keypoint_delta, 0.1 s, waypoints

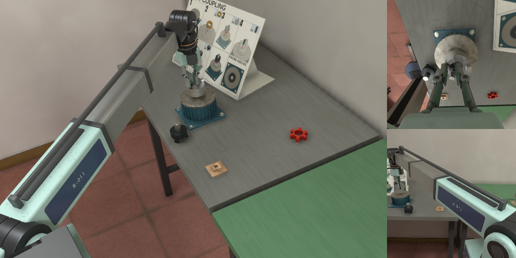R -110 828 1313, 0 100 0, 92 0 39, 18. Base. Camera 975, -8 62 78, 99 13 0

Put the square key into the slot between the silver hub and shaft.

R500499499504500503496500500 B500500500
